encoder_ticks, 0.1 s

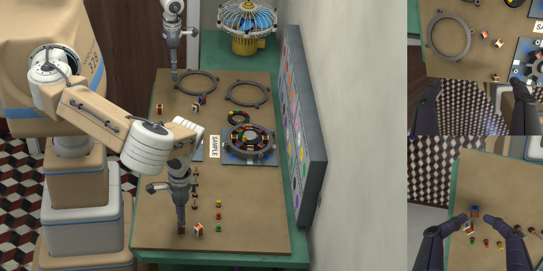R joints 92 51 -123 115 -60 -12 60, 306 -338 901, 0 0 -100, -1 100 0, 29, tips 0 -23 145, 0 23 146. L joints 108 38 -122 119 -65 2 -102, 336 269 988, 0 0 -100, 0 -100 0, 126, tips 0 75 146, 0 -74 147. Torso joints 604. Base. Camera 220 -1295 2049, 11 74 -66, 99 -12 3
3095,2627,648,3356,1363,1914,2732,29,0,-23,145,0,23,146,3275,2475,657,3399,1312,2070,885,126,0,75,146,0,-74,147,604,0,0,2048

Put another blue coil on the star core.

3091,2626,644,3347,1368,1912,2719,29,0,-22,145,0,23,146,3280,2476,659,3402,1310,2074,887,126,0,75,146,0,-74,147,602,0,0,2048
